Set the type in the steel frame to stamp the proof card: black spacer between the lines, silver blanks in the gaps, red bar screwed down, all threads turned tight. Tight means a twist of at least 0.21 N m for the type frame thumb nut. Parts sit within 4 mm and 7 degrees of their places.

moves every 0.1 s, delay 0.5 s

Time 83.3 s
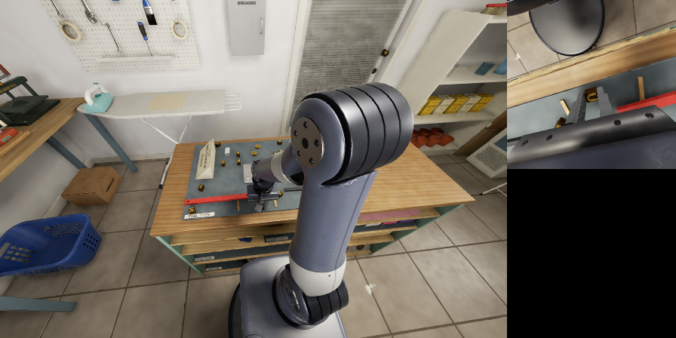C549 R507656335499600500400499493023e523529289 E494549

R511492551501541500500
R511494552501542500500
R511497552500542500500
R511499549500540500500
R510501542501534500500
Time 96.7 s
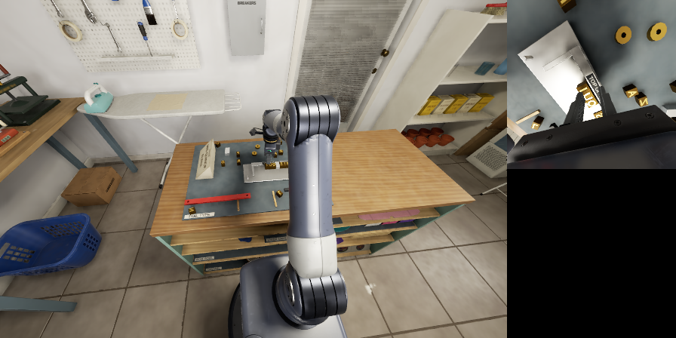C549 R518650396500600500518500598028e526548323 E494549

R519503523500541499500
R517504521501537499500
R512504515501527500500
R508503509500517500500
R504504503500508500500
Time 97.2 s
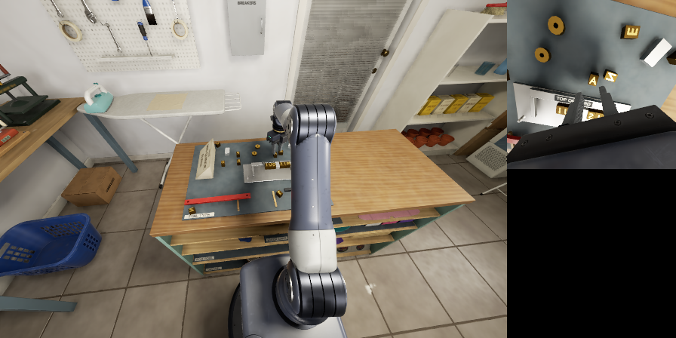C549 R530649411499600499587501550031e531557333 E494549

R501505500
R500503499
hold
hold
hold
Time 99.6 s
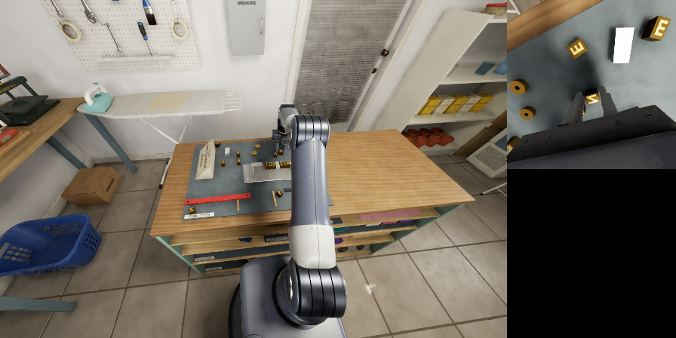C549 R536658420500600499600500499031e534569341 E494549

R500493499
R499486498501498500500
R494480493501489500500
R488480485500478500500
R481484477499466500500
R476490472500457500500
R473493470500453500500
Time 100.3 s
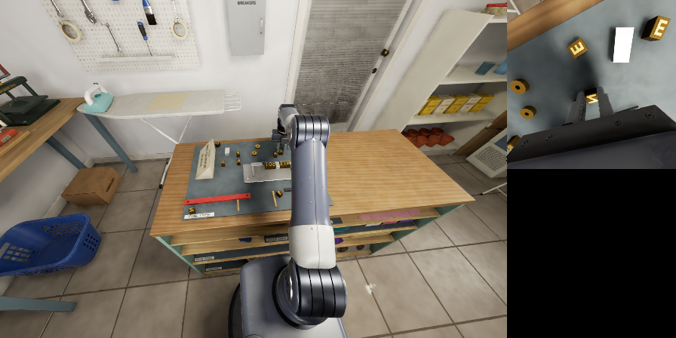C549 R536658420500600499600500499023e534568341 E494549

R474493470500453500500
R473494469500453500500
R473496469500453500500
R476498472499457500500
R479499475499462500500
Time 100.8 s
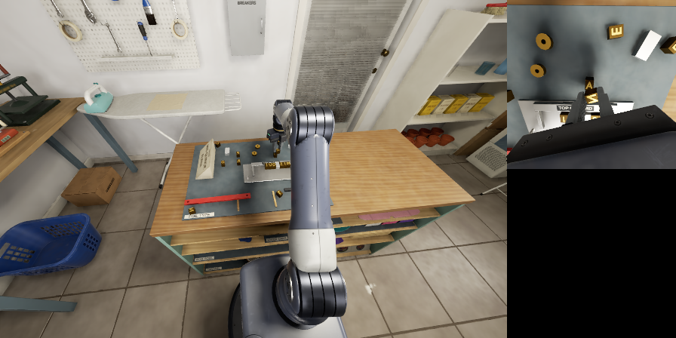C549 R528649411500600500588500547023e530557333 E494549

R485500482500472500500
R491500489500482500500
R496503494500492500500
R500505498
R501503499
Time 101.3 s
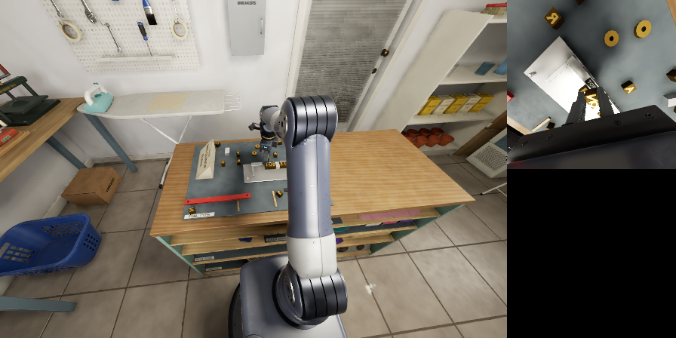C549 R514647396500600500521500598023e524547322 E494549

R501500500500500501500
hold
R501499499500500500500
hold
R500499499
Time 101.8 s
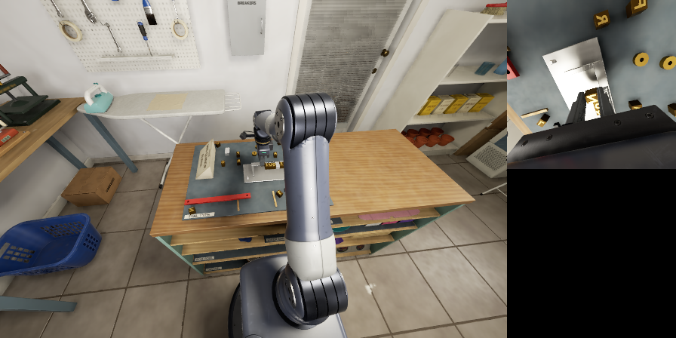C549 R509649390500600500492500600023e522545320 E494549

hold
R502504500
R503509500
R503512500
R502511501
R502509501
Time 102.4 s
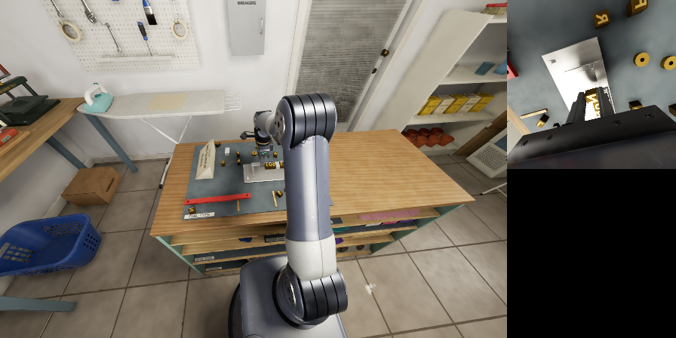C549 R509649390500600499492501600023e522545320 E494549

R502506501
R501504501
hold
hold
hold
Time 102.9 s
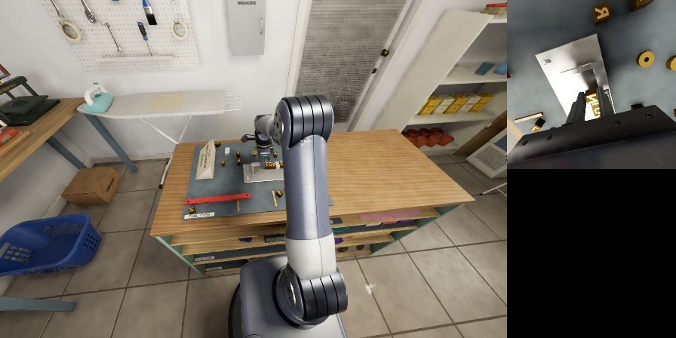C549 R510654391500600499492501600023e522547322 E494549

R501499500500500500510
R501499500500500500505
hold
hold
R500497499
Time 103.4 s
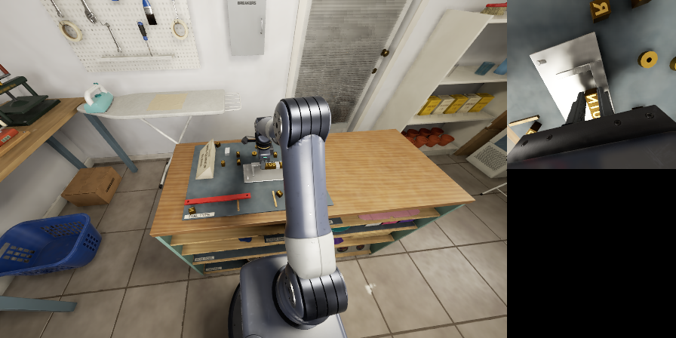C549 R510656391500600499492501600023e522548324 E494549

R500492499
R501489499
R501488499
R501492499
R500496499
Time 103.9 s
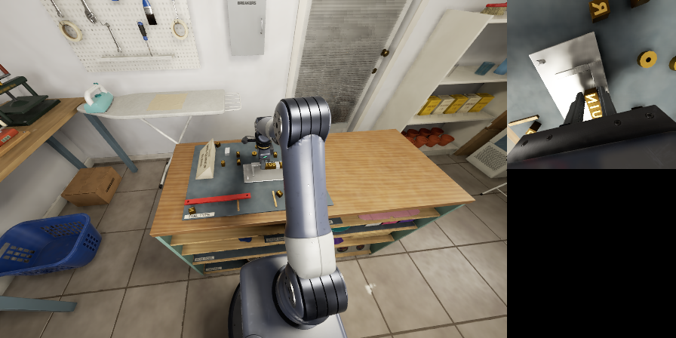C549 R510656392500600499492501600028e522548324 E494549

hold
hold
R501499499
B500503500
B499513500
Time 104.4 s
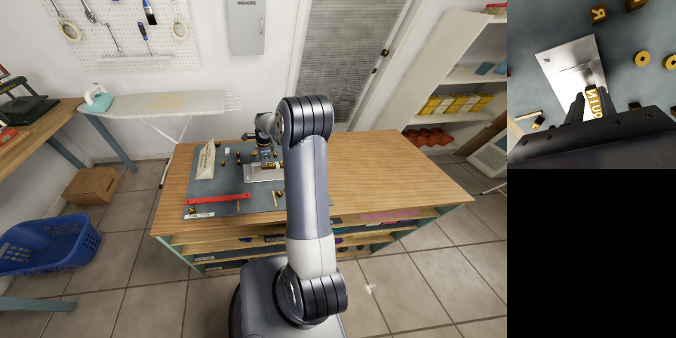C549 R510652392500600499492501600028e522547322 E494549

B499527500
B498541500
B498552501
B497558501
B497560501
B497559500
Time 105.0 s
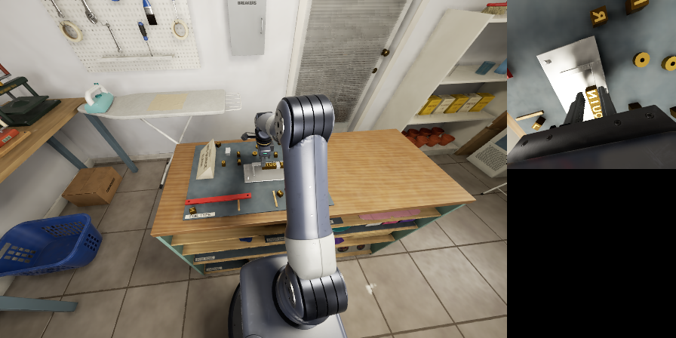C549 R509651391500600499492501600028e521547322 E494549

B497555500
B498545500
B498534501
B499521500
hold
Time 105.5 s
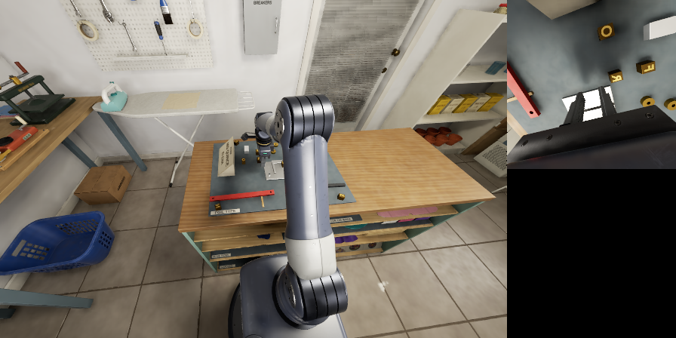C549 R510651392500600499492501600028e522547322 E494549

hold
hold
hold
hold
hold
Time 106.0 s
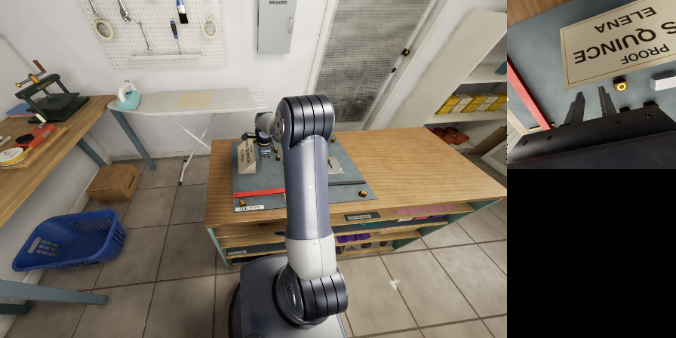C549 R510651392500600499492501600028e523547322 E494549

hold
R500494504501506500500
R498488510502514500500
R496480519503525501500
R495474527503536502500
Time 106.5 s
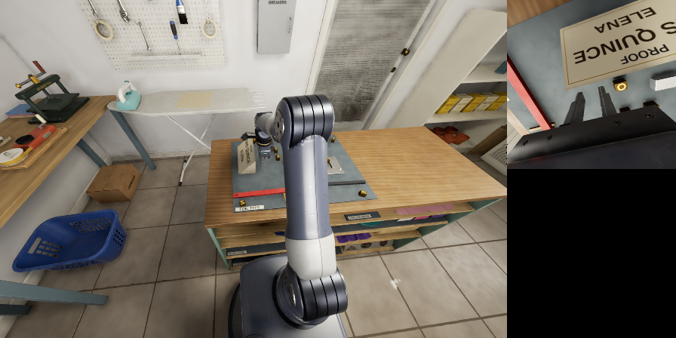C549 R510651392500600499492501600028e522547322 E494549

R494475532504543503500
R494481535504547504505
R493489537504549505500
R493496538504550505500
R493499536504549506500
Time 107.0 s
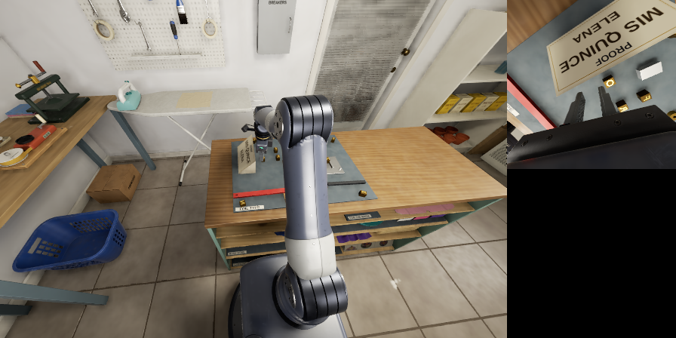C549 R508645398500600502520498598028e522547322 E494549

R493500536505548507500
R493500536504548509500
R493500537504549510500
R493501537504548510500
R493504534503545510500
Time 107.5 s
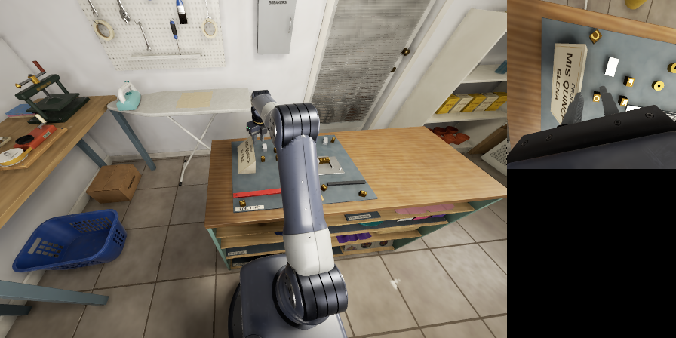C549 R505638418498599511589497545033e521555330 E494549

R496518522502531508500
R499530509502513504500
R500528502501504501500
R500519500
R500511499
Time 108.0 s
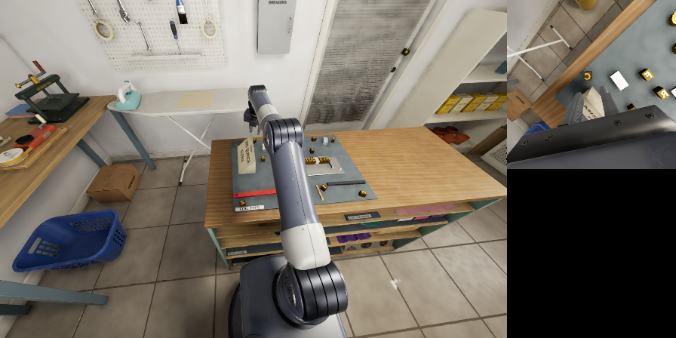C549 R501639438496598520590512458033e518572342 E494549

R501508499
hold
hold
hold
hold
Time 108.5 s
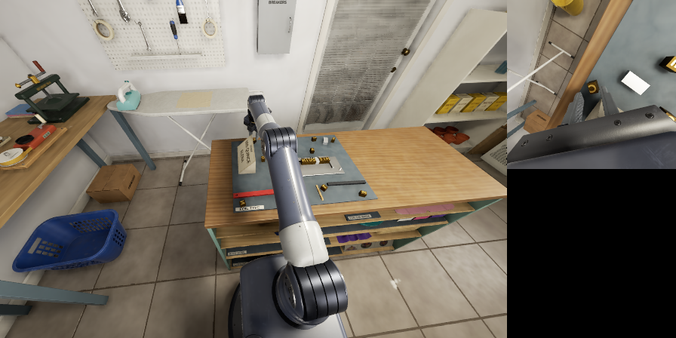C549 R500652443496597522579517441033e517582347 E494549

R501505500501500500500
R502510500
R502511501
R501509502
R500506501
hold
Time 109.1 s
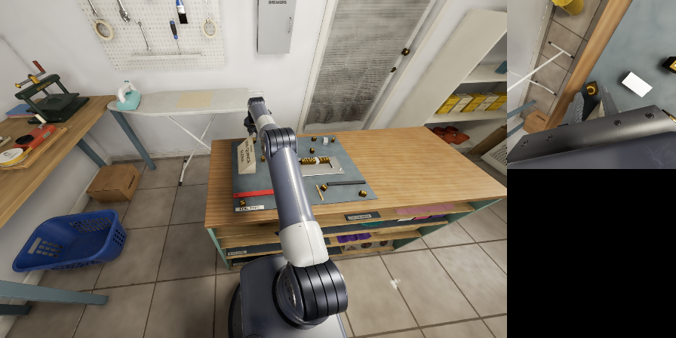C549 R500654443496597523579517441033e517583347 E494549

hold
R501499499500500500474
hold
hold
hold
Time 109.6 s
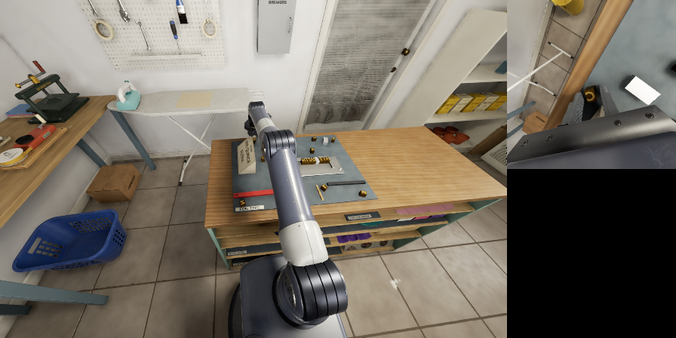C549 R500659444496597523579517441033e517585348 E494549

hold
hold
hold
hold
R500492499
R500485499
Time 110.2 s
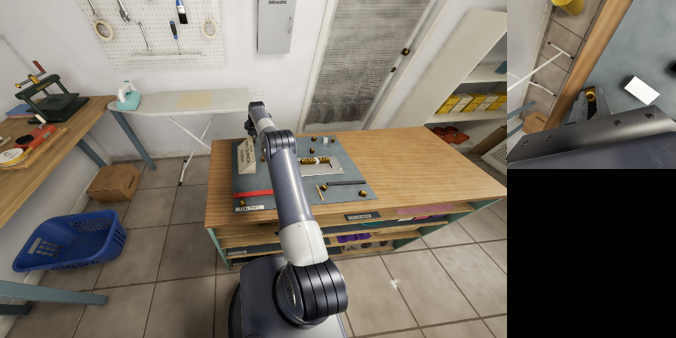C549 R500659444496597523579517441017e517585348 E494549

R501477499
R504475496500498500500
R517480489500492499500
R531490480499485498500
R541498475499481498500
R545502472499479497500
R546503470499478497500
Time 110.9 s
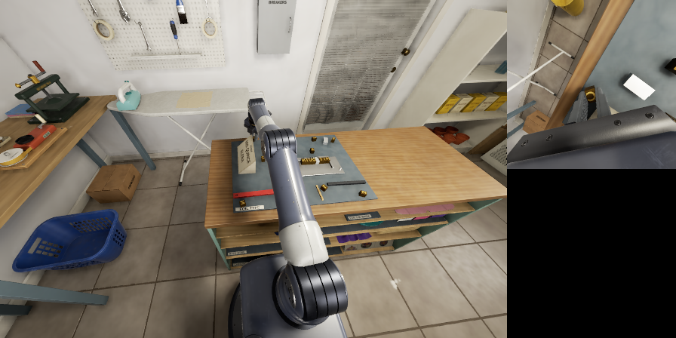C549 R500653443496597523579517441017e518584347 E494549

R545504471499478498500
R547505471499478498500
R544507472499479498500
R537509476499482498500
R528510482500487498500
